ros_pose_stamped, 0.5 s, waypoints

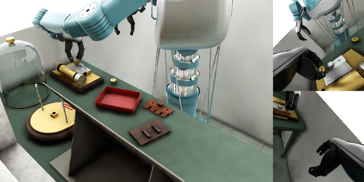R 323 -89 94, 0 0 -100, 100 0 0, 55, tips 15 12 124, 21 82 126, 4 82 125. L 469 198 81, 0 1 -100, 42 91 0, 22, tips 14 -28 125, 24 -64 125, 6 -66 126. Base. Camera -24 1140 617, 19 -80 -57, -98 -22 -1
right_pose: {position: {x: 0.3228, y: -0.0889, z: 0.0945}, orientation: {x: -0.707, y: -0.707, z: 0.000, w: 0.000}}
right_gripper: {position: 0.0548}
right_thumb: {thumb_x: 0.0152, thumb_y: 0.0121, thumb_z: 0.1242}
right_index: {index_x: 0.0211, index_y: 0.0818, index_z: 0.1256}
right_middle: {middle_x: 0.0042, middle_y: 0.0820, middle_z: 0.1254}
left_pose: {position: {x: 0.4693, y: 0.1977, z: 0.0811}, orientation: {x: -0.217, y: -0.976, z: -0.003, w: 0.002}}
left_gripper: {position: 0.0223}
left_thumb: {thumb_x: 0.0141, thumb_y: -0.0275, thumb_z: 0.1247}
left_index: {index_x: 0.0239, index_y: -0.0641, index_z: 0.1252}
left_middle: {middle_x: 0.0062, middle_y: -0.0655, middle_z: 0.1260}
base: {forward: 0.0000, left: 0.0000, turn_left: 0.000}

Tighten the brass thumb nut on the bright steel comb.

right_pose: {position: {x: 0.3227, y: -0.0890, z: 0.0947}, orientation: {x: -0.707, y: -0.707, z: 0.000, w: 0.000}}
right_gripper: {position: 0.0552}
right_thumb: {thumb_x: 0.0153, thumb_y: 0.0114, thumb_z: 0.1244}
right_index: {index_x: 0.0211, index_y: 0.0826, index_z: 0.1257}
right_middle: {middle_x: 0.0042, middle_y: 0.0822, middle_z: 0.1254}
left_pose: {position: {x: 0.4688, y: 0.1963, z: 0.0841}, orientation: {x: 0.292, y: -0.956, z: -0.002, w: -0.001}}
left_gripper: {position: 0.0315}
left_thumb: {thumb_x: 0.0142, thumb_y: -0.0229, thumb_z: 0.1246}
left_index: {index_x: 0.0239, index_y: -0.0693, index_z: 0.1251}
left_middle: {middle_x: 0.0062, middle_y: -0.0698, middle_z: 0.1250}
